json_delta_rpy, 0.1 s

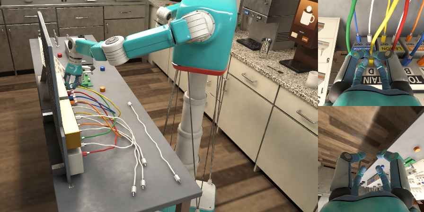R 303 -333 244, 22 -10 -97, 92 35 17, 38, tips 0 -25 123, 26 0 123, 0 26 123, -26 0 123. L 597 223 185, 17 13 -98, -97 18 -14, 12, tips 0 11 122, 10 0 121, 0 -15 123, -16 0 123. Base. Camera -42 1386 881, 14 -84 -52, -98 -21 6

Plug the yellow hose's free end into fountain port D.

{"left": {"position": {"x": 0.1, "y": -0.8, "z": 1.0}, "grip": 0.00}}
